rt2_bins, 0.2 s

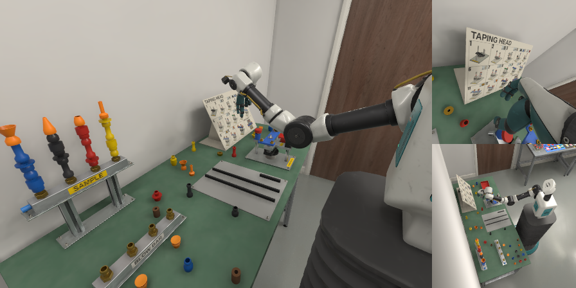R 636 -328 219, 0 1 -100, 67 -74 -1, 45, tips 15 17 124, 24 77 125, 6 76 125, -10 40 66, -22 39 59. Base. Camera 129 456 510, 58 -68 -44, -76 -65 -1

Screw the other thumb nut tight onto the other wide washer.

0 129 129 128 128 128 128 136 128 128 128 128 128 128 128 128 128 128 128 128 128 128 128 127 125 129
